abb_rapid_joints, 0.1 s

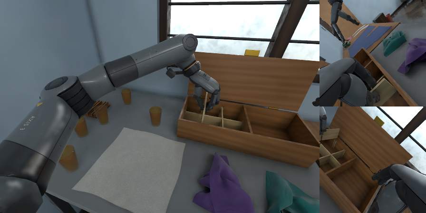R joints 74 103 -51 99 -75 72 -171, 529 -320 227, -1 0 -100, 99 17 -1, 96, tips 17 -13 122, 29 106 123, 6 107 125, -18 107 121. L joints 86 46 -58 81 120 -74 -47, 597 -7 140, 4 -9 -100, 17 98 -8, 0, tips 17 -38 123, 24 -54 125, 6 -53 124, -13 -51 121. Torso joints 446. Base. Head 17 34. Camera 135 26 440, 79 24 -56, 30 -96 0
T_ROB_R: MoveAbsJ [73.5,103.4,-51.0,98.9,-75.4,71.6,-170.8], vmax, fine, tool0;
T_ROB_R: g_MoveTo 96.0;
T_ROB_R: Set_thumb [16.8,-12.7,121.9];
T_ROB_R: Set_index [29.1,106.0,123.5];
T_ROB_R: Set_middle [5.6,107.0,124.6];
T_ROB_R: Set_ring [-18.0,106.8,121.1];
T_ROB_L: MoveAbsJ [85.9,45.9,-57.5,81.4,120.2,-74.5,-47.0], vmax, fine, tool0;
T_ROB_L: g_MoveTo 0.0;
T_ROB_L: Set_thumb [17.4,-37.7,122.7];
T_ROB_L: Set_index [24.1,-54.1,124.6];
T_ROB_L: Set_middle [5.6,-52.6,124.0];
T_ROB_L: Set_ring [-12.9,-50.5,120.5];
Set_torso [446.5];
Set_base [0.0,0.0,0.0];
Set_head [17.2,34.4];

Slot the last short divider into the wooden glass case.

T_ROB_L: MoveAbsJ [85.8,45.4,-57.7,80.7,120.3,-74.9,-46.9], vmax, fine, tool0;
T_ROB_L: Set_thumb [19.4,-59.7,113.7];
T_ROB_L: Set_index [23.2,-37.6,117.1];
T_ROB_L: Set_middle [5.6,-46.2,120.9];
T_ROB_L: Set_ring [-12.8,-46.9,118.4];
